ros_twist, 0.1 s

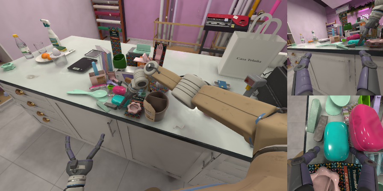R 603 -146 27, 36 33 -87, 67 -74 0, 82, tips 0 -50 146, 0 49 147. L 440 89 53, 95 -31 9, -30 -95 -10, 126, tips 0 75 146, 0 -74 147. Camera 91 -35 571, 65 -31 -69, -43 -90 0

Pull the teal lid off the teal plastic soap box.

right_twist: {linear: {x: 0.000, y: 0.000, z: 0.000}, angular: {x: 0.00, y: 0.00, z: 0.00}}
right_gripper: {position: 0.082}
right_thumb: {thumb_x: 0.000, thumb_y: 0.000, thumb_z: 0.000}
right_index: {index_x: 0.000, index_y: 0.000, index_z: 0.000}
left_twist: {linear: {x: 0.000, y: 0.000, z: 0.000}, angular: {x: 0.00, y: 0.00, z: 0.00}}
left_gripper: {position: 0.126}
left_thumb: {thumb_x: 0.000, thumb_y: 0.000, thumb_z: 0.000}
left_index: {index_x: 0.000, index_y: 0.000, index_z: 0.000}
